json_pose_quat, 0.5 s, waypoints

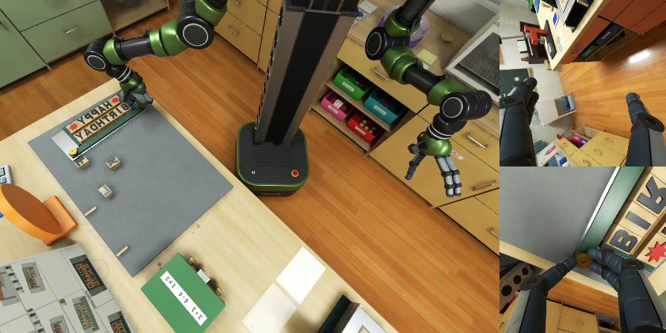R 97 -660 37, -1 -3 -100, -20 -98 4, 16, tips 0 -17 145, 12 16 146, -12 16 147. L 495 294 252, 77 14 -62, -61 -9 -78, 126, tips 0 75 145, 12 -74 147, -12 -74 147. Base. Camera 734 -315 869, -41 10 -91, 2 99 10
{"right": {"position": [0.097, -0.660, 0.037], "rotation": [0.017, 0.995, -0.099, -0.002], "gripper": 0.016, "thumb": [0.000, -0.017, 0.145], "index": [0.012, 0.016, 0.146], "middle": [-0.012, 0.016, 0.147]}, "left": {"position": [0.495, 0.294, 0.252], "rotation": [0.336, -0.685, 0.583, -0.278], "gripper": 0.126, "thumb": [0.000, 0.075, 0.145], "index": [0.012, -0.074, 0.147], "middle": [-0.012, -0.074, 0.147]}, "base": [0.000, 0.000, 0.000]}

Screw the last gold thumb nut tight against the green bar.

{"right": {"position": [0.098, -0.660, 0.038], "rotation": [0.010, 0.756, -0.655, -0.007], "gripper": 0.001, "thumb": [0.000, -0.009, 0.142], "index": [0.012, 0.011, 0.145], "middle": [-0.012, 0.009, 0.144]}, "left": {"rotation": [0.335, -0.686, 0.583, -0.278]}}
